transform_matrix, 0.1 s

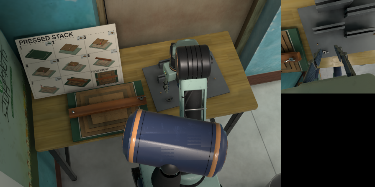R 417 -59 829, 0 -1 -100, 17 -99 1, 52. Camera -247 237 2163, 44 -10 -89, -21 -98 0
matrix: 0.986 0.167 -0.001 0.417 0.167 -0.986 -0.008 -0.059 -0.002 0.008 -1.000 0.829; gripper: 0.052

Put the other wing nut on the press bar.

matrix: 0.983 0.183 -0.002 0.402 0.183 -0.983 -0.003 -0.048 -0.002 0.003 -1.000 0.820
